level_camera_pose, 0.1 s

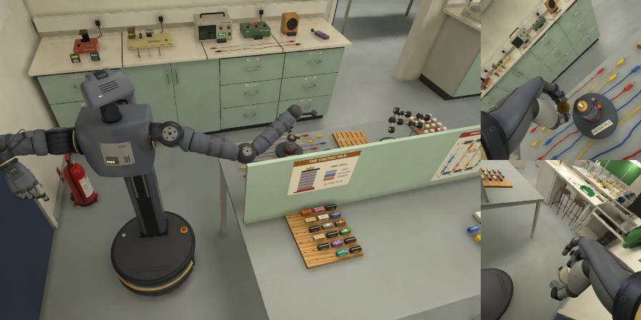R -656 879 713, 15 98 14, 67 0 -74, 40, tips 15 9 116, 15 85 117, 7 43 74, -10 40 66, -22 39 59. L 292 1060 1331, 2 100 5, 8 4 -100, 21, tips 15 -27 124, 25 -62 126, 6 -64 125, -10 -43 56, -22 -42 51. Base. Camera 1238, 2 70 71, 100 -3 0
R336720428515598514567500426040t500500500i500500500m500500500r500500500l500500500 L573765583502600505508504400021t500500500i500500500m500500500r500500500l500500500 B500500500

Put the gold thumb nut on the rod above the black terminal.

R336720428515598514567500425041m500501500 L574771584500600501512501401006t502481495i498509497m500508497
